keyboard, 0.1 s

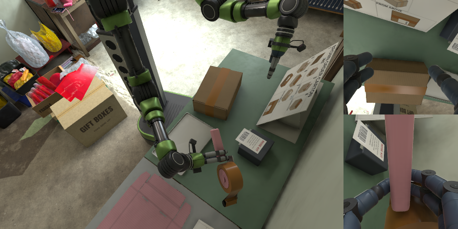R 71 822 310, 94 26 21, 31 -91 -27, 15, tips 0 -17 144, 12 16 145, -12 14 146. L 312 708 642, -4 100 -3, -42 -4 -91, 76, tips 0 48 146, 12 -47 147, -12 -45 147. Base. Camera 1007, -14 84 53, 99 16 0

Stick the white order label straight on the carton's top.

R> f1 s1 x15 L> f1 s1
